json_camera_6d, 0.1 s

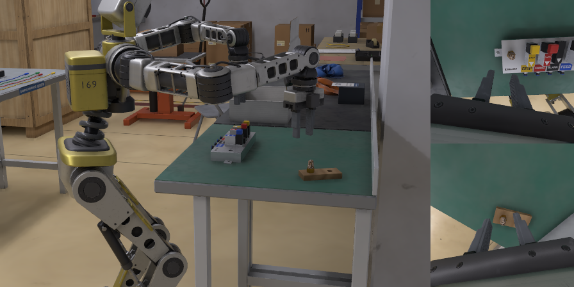R 244 -32 1651, 1 96 26, 80 -16 57, 40. L 83 -146 1998, 4 97 26, -50 24 -83, 30. Base. Camera 1340, -1 -96 -27
{"right": {"position": [0.244, -0.032, 1.651], "rotation": [-0.594, -0.208, 0.777, 0.804, -0.163, 0.572], "gripper": 0.040}, "left": {"position": [0.083, -0.146, 1.998], "rotation": [0.868, 0.092, -0.488, -0.495, 0.242, -0.835], "gripper": 0.030}, "base": [0.000, 0.000, 0.000]}

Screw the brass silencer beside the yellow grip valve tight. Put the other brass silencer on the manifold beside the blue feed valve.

{"right": {"position": [0.259, -0.011, 1.624], "rotation": [-0.622, -0.202, 0.756, 0.783, -0.170, 0.598], "gripper": 0.040}, "left": {"position": [0.096, -0.120, 1.980], "rotation": [0.837, 0.133, -0.531, -0.547, 0.233, -0.804], "gripper": 0.030}, "base": [0.000, 0.000, 0.000]}
